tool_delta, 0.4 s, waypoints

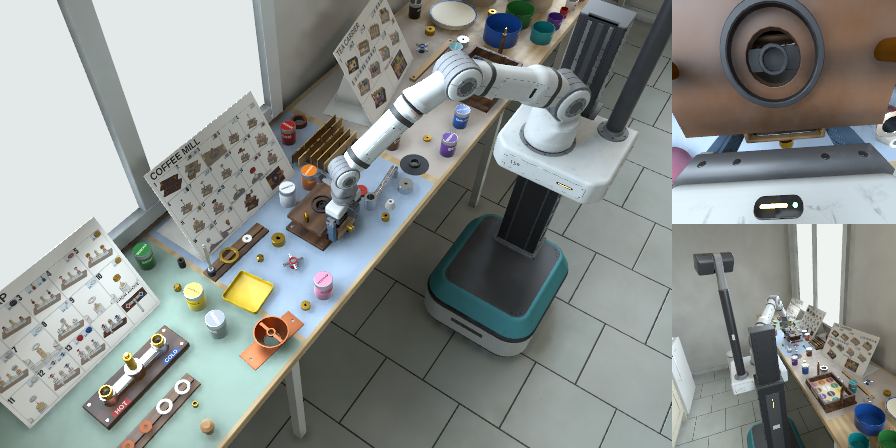R 22 1377 1088, 0 100 0, 58 0 81, 97. Base. Camera 1410, 0 78 62, 100 0 0

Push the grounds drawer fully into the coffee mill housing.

R486500498499515500500 B500500500
